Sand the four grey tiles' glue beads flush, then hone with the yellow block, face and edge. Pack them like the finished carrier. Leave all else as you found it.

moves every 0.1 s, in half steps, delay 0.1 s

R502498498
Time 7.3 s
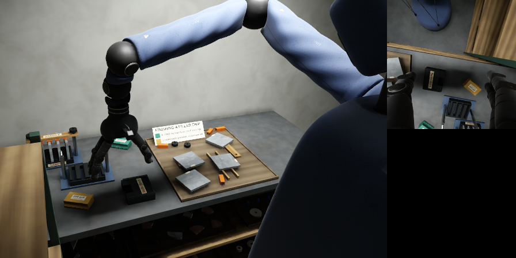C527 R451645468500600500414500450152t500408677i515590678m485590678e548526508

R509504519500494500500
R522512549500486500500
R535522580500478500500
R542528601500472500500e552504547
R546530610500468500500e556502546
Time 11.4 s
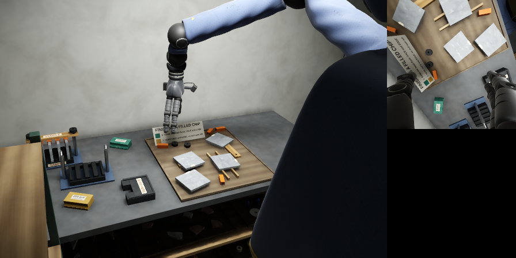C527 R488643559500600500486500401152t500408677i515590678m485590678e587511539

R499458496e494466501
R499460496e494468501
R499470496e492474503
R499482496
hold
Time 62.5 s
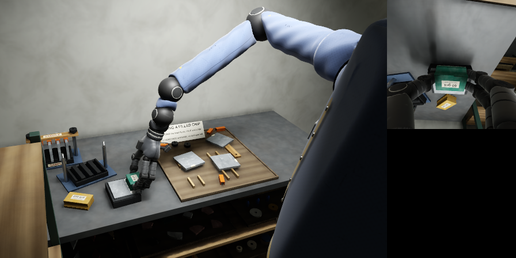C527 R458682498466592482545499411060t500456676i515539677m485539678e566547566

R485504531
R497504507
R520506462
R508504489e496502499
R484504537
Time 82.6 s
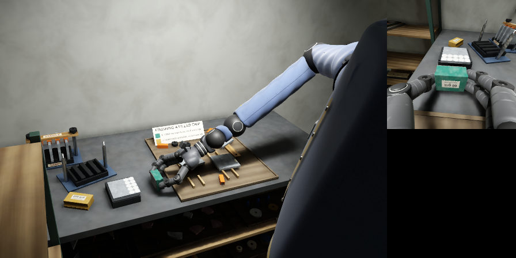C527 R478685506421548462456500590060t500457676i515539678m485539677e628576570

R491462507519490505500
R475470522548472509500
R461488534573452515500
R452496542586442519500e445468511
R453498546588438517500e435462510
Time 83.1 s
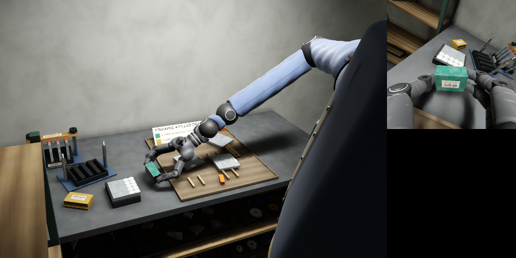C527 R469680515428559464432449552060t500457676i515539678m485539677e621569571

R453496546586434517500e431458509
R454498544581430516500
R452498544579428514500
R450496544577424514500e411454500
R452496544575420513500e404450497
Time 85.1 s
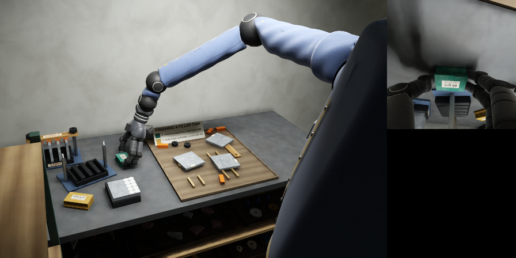C527 R437691548465591478553500415060t500457676i515539678m485539677e560552564

Rt500519496i500486498m500485497
Rt500507499i500495499m500495499
Rt500499500i500501500m500501500
Rt500498500i500502500m500502500
Rt500498500i500503500m500503500
Rt500498500i500505500m500504500
Rt500490500i500515501m500514500
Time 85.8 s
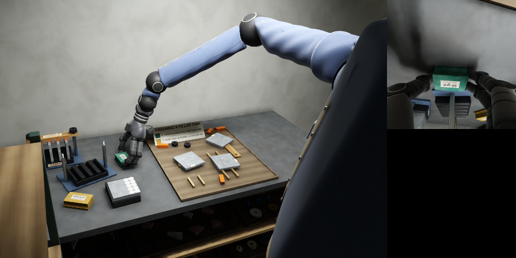C527 R437691548465591478553500415068t500452677i515542677m485543678e560552564

Rt500479499i500526500m500520500
Ri500529499m500518500
Rt500491500i500525499
Ri500516498m500504500
Rt500502500i500508499
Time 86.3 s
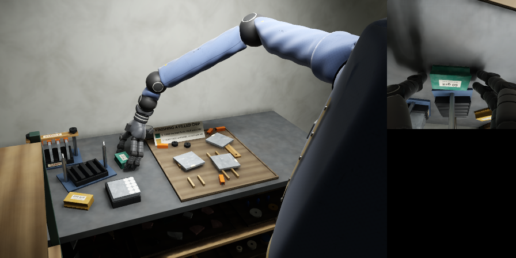C527 R437691548465591478553500415113t500433676i515574677m485563678e560552564

Rt500502500i500501500
Ri500491501
Ri500488502
Ri500487501
Ri500490501
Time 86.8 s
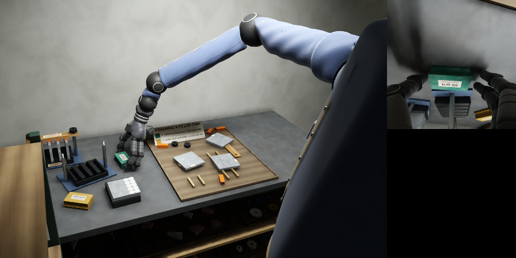C527 R437691548465591478553500415108t500435676i515568677m485563678e561552564

Ri500491501
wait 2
Ri500495501
hold
R502494500i500496501
R506474501
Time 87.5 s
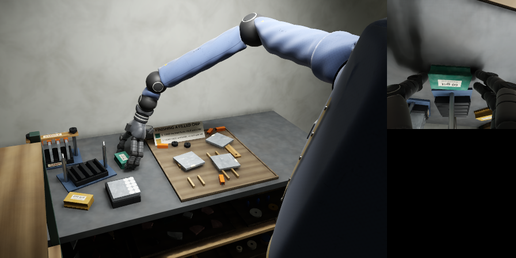C527 R437690548466591478553499415104t500435676i515560679m485563678e561552564

R511450504i500500501
R515436506i500503499
R515438506i500504499
R508462501
R502486500
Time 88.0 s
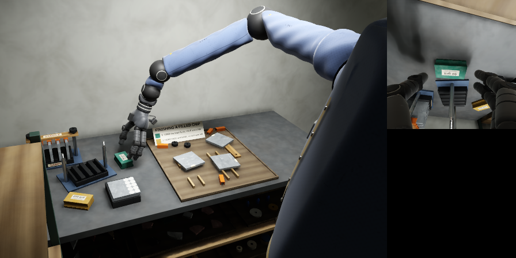C527 R440678550465591478553500415105t500435676i515563678m485563678e567545566

hold
hold
R495474483502492500500t500502500i500499500m500499500
R487446466502484500500t500505500i500496500m500496500e478466491
R476420449504476497500t500501500i500499500m500499500
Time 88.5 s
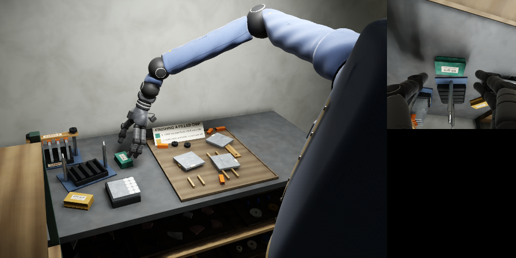C527 R438671546467591476560501420101t500438676i515561678m485562678e565541566

R470410438505470495500i500499500m500499500
R462414423505464495500t500499500
R456430410503462495500e423450461
R448454399501462496500e410464453
R445478393502464498500e403480448
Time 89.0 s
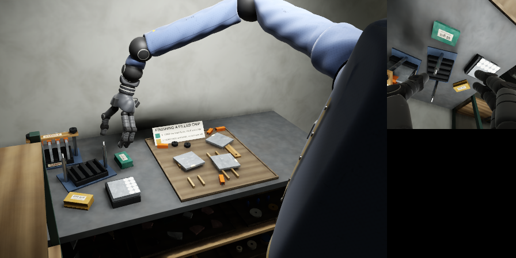C527 R428654526478593471581501441102t500437676i515561678m485561678e549526557

R444500389502462498500
R447514391500462498500
R450540399498464500500
R455560408498464500500
R461576421498466500500
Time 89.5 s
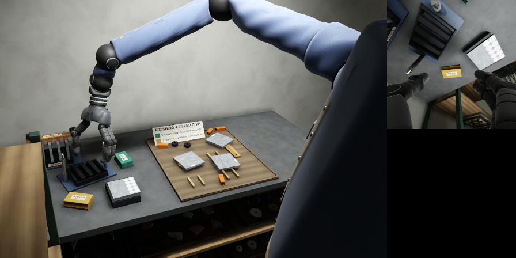C527 R413664496492593464597499476102t500437676i515561678m485561678e522529541

R467580432498472502500e422556441
R482570452498484502500e447548458
R493548471e472536478
R502526486500500502500e489528492
R503510493e496522499
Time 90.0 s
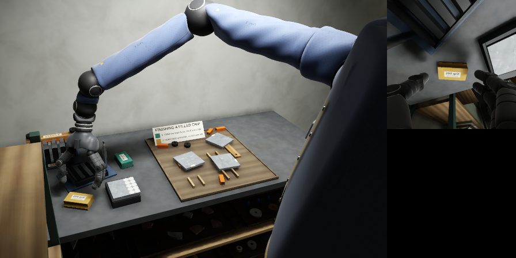C527 R409679487495593463599500487102t500437676i515561678m485561678e510539532

R501502496e498520500
Re498522498
R500498498
hold
hold
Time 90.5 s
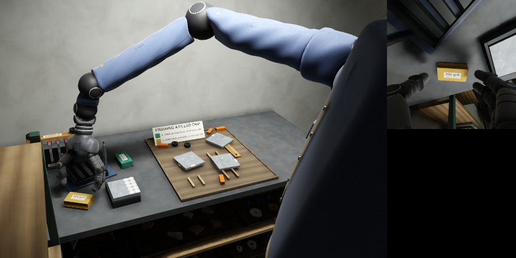C527 R409680487495593463599500487102t500437676i515561678m485561678e511541532

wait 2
R502514490
R501532482
R501538478
R501536480
R500532484
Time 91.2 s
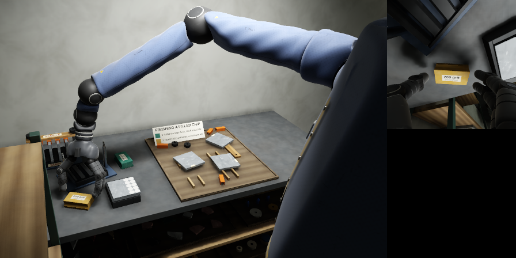C527 R409687483495593463599500487102t500437676i515561678m485561678e509547531

R500526486
R500514490
hold
hold
Rt500505500i500494500m500494500
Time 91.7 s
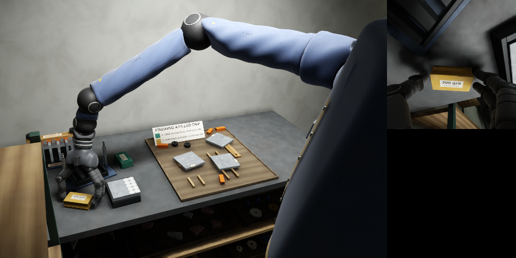C527 R409691482495593463599500487102t500437676i515561678m485561678e508550529

hold
Rt500505500
R502498498i500494500m500494500
Ri500494501m500495500
Rt500502500i500494501m500495500
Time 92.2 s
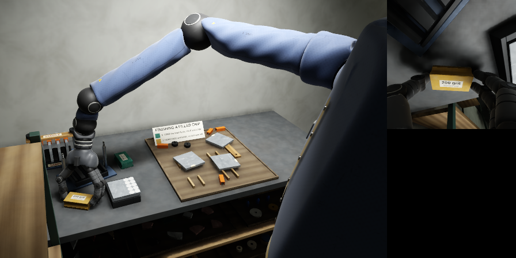C527 R409691482495593463599500487090t500442676i515557677m485553678e508550529

Rt500502500i500494501m500495500
Rt500504500m500495500
Rt500499500i500495500m500500501
Ri500495500m500501500
Ri500495500
Ri500495500
Ri500495500
Ri500495500
Ri500495500
hold
Ri500495500
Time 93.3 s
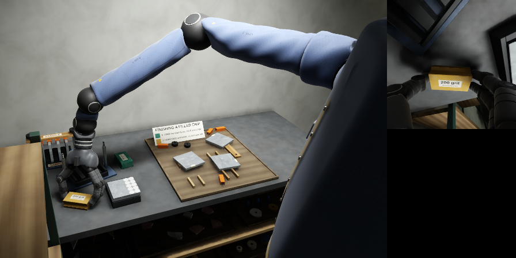C527 R409691482495593463599500487087t500442676i515551678m485552678e508550529

Rt500506500m500496500
Rt500517499i500488499m500488499
Rt500527497i500481498m500481498
Rt500527496i500478497m500480497
Rt500527496i500475497m500477497
Rt500526496i500475497m500476497
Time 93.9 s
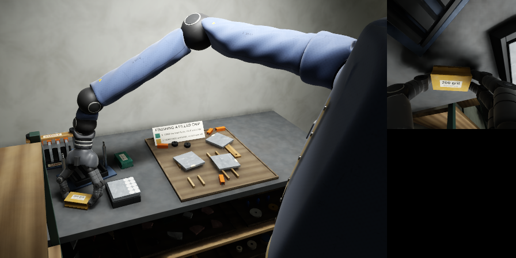C527 R409691482495593463599500487073t500451676i515546677m485546678e508550529

Rt500526496i500476497
hold
R502484498
R506458499
R530440508502516500500e533454529
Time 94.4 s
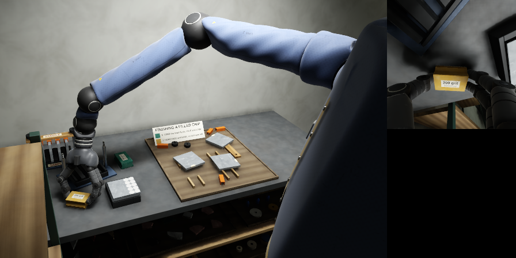C527 R410686482494593463599500485063t500455676i515540678m485540678e509547531

R566442520506540497500e573454566
R594452530506556497500e605474587
R602462533504560499500t500527493i500478495m500479495e619492591
R600470533502562500500e615500577
R600472533498564500500e621504572
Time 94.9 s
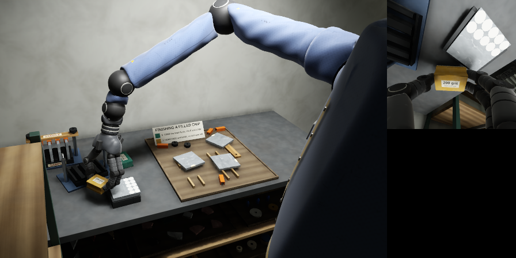C527 R432676490479594473581501441061t500456676i515539678m485540678e537539552

R604470532496564501500e628506567
R593470528496556503500e616504553
R574480521496544503500e586508535
R545484513498528502500
R521492505498514500500
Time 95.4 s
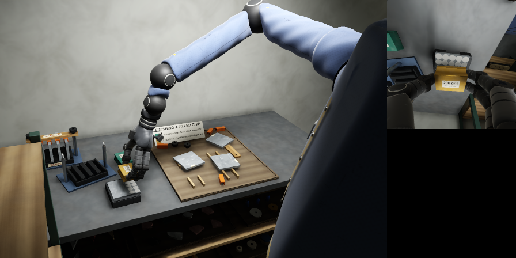C527 R454669498466593484546501411060t500456676i515539678m485539678e563539565

R508498501498506498500
hold
R502496498
hold
hold
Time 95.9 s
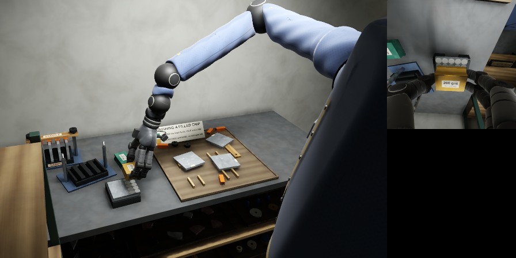C527 R455669499466593484543500410060t500456676i515539678m485539678e565539565

hold
R502502498
R506520499
R509540503
R509548503
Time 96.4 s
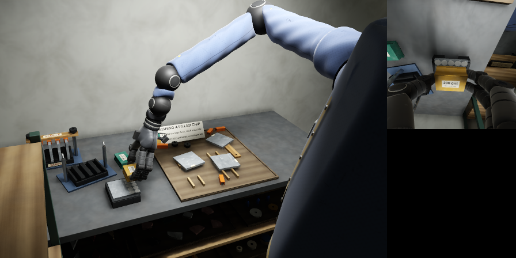C527 R456676499467593484543500410060t500456676i515539678m485539678e565542566

R509544503e498524500
R506532499e498520500
R504522497e498520500
hold
R502504498
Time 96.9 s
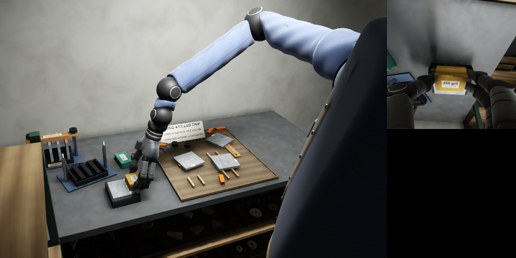C527 R457682499466593483543500410060t500456676i515539677m485539677e564547566

hold
hold
R510506476
R517506465
R497506507
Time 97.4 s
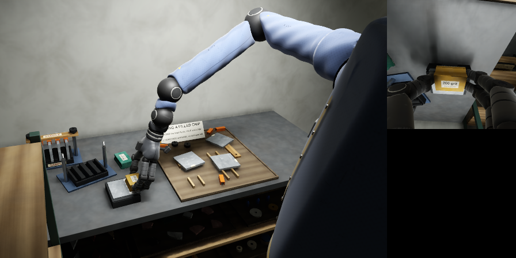C527 R458682497466593484543500410060t500456676i515538677m485538677e564547566

R477506548e504502501
R494506513e500504500
R521506456e492508501
R508506485e500504500
R482504537
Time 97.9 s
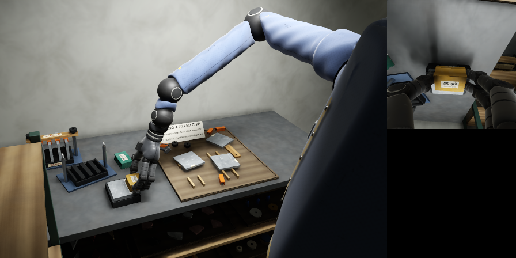C527 R457682500466593484543500410060t500456675i515538677m485539677e564547566

R495506509
R521506454
R508506485
R484504537e504500501
R497506509
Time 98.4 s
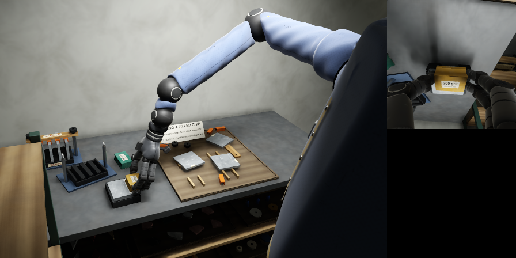C527 R456682501466593483543500410060t500456675i515538677m485539677e565547566

R521506456
R508506485
R482504537e500502500
R495506509e496502499
R520506456e496508499
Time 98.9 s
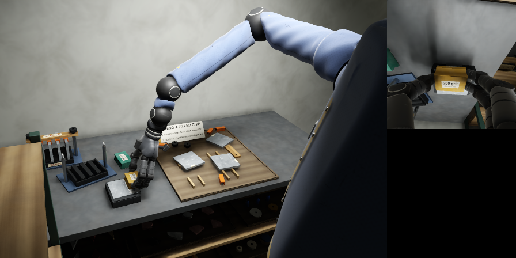C527 R456682500466593483543500410060t500455675i515538677m485538677e564547566

R508504485e500508500
R484504537e504502501
R497506509
R520506456
R508506485
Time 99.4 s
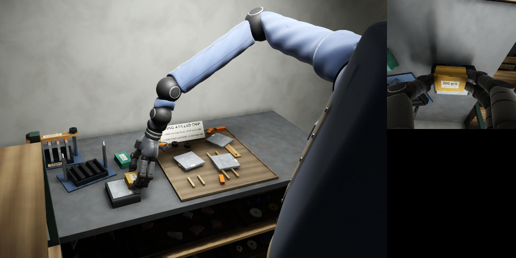C527 R458682497466593483543500410060t500456675i515538677m485538677e564547566

R484504537
R497504509e500502500
R520506456e491504497
R506506485e496504499
R484504537
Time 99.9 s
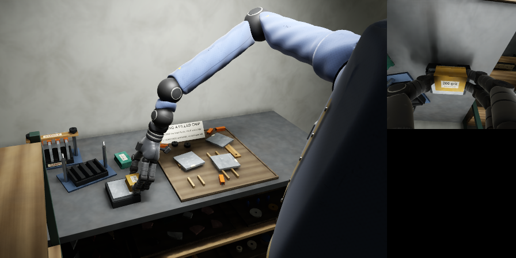C527 R457682498466593483543500410060t500456675i515538677m485539677e564547565

R497504509
R521506456
R508506485
R484504537e500502500
R495504509e500504500
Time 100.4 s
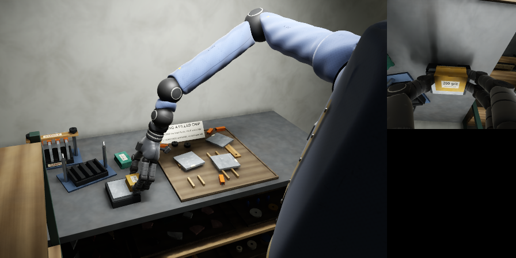C527 R455682502466593484543500410060t500456675i515538677m485538677e565547566

R520506456e496506499
R508504485
R484504537
R497504509
R521506456
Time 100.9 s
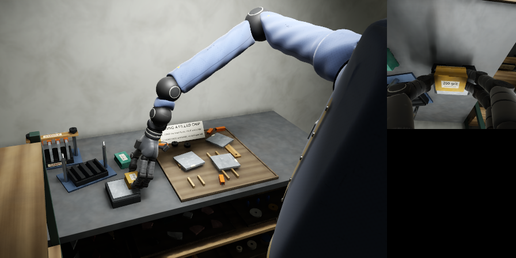C527 R456682501466593483543499410060t500456675i515538677m485538677e565547566

R506504485e496504499
R480504542e500500500
R487504530e504504501
R508504487e500504500
R512504474
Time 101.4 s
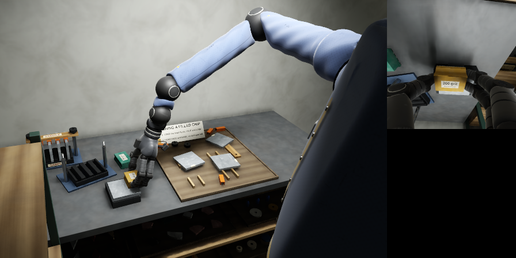C527 R456682502466593484543500410060t500455675i515538677m485538677e565547566

R509504480
hold
hold
R501478494
R499454492
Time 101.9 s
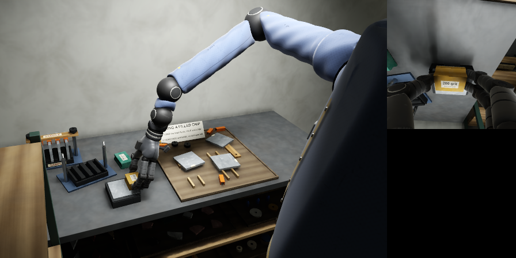C527 R457681500466593484543500410060t500456675i515538677m485538677e565546566

R497440492
R499444494
R497462496
R500480498e502488500
hold
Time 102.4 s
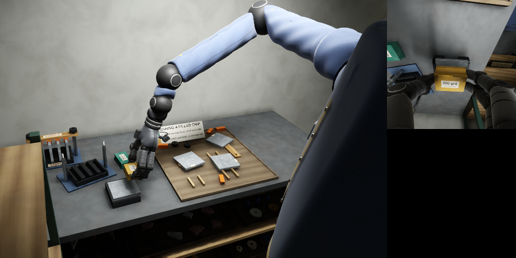C527 R456669499466593484543500410059t500456675i515538677m485538677e566540566

hold
R501498496
hold
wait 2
R519496505492500515500e562510519
R537496515487500530500e623532533
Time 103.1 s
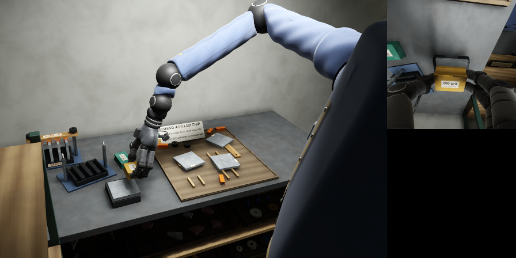C527 R456669499465592483543500410059t500456675i515538677m485538677e571540567

R548494521484500537500e653552535
R547496519482500539500
R543496518482500541500
R543498518480504540500
R541498518465516536500
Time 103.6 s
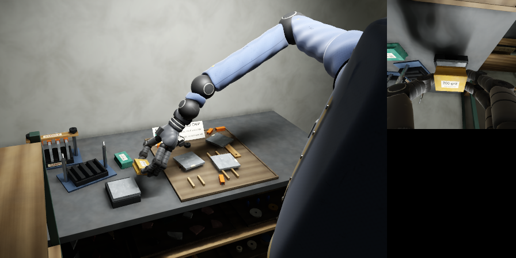C527 R467668504438572470543500410059t500456675i515538677m485538677e609554573

R539498518451528526500
R530498513438540502500e572532493
R519498507428550481500e534514495
R509498503424552469500
R504500499424552465500
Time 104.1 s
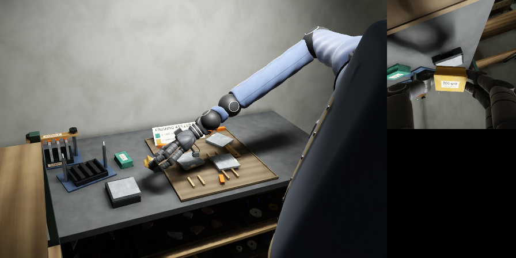C527 R474668507423553464508453412059t500456675i515538677m485538677e626562572

R504502497424552465500
R502500498426552467500
R504500499424550467500e508508499
R504500497424550467500
R502500498424550467500
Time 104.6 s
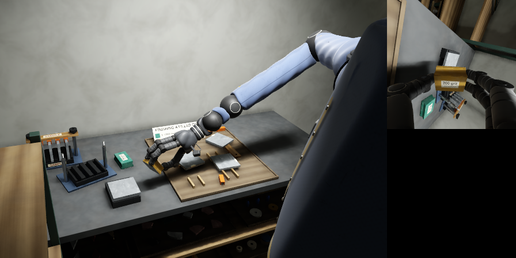C527 R475669508423553464455415473059t500456675i515538677m485538677e628565571

R502502498424552467500
R502502500424552467500e504508497
R502502498422550468500
R502504498422550468500
R504508497422550466500
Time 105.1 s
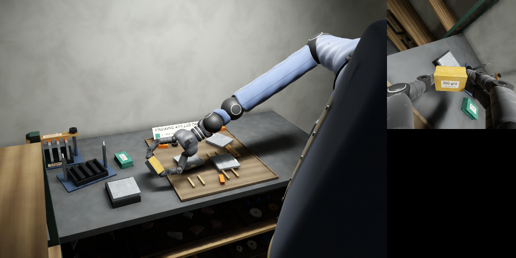C527 R475670508422551464439451562059t500456675i515538677m485538677e630568570

R502506500424548467500e504512497
R506528499436536482500
R512554500455522499500
R514562502475512506500
R509552503e485532496
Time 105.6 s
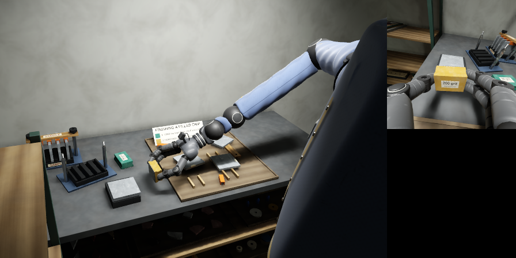C527 R476679508419544462456498590059t500456675i515538677m485538677e630576569

R504532497498500502500e486514500
R501514496500500502500e490508500
R502506498
hold
hold
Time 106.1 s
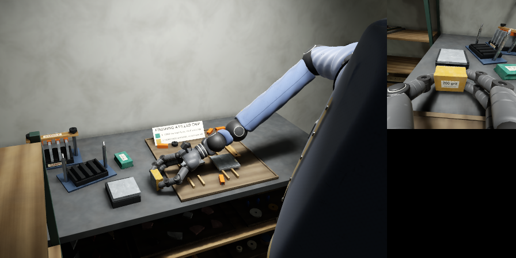C527 R477686508418542461457500591059t500456675i515538677m485538677e627578569

R478500487
R452502475500500498500
R440504469
R445502472502500498500
R460500478
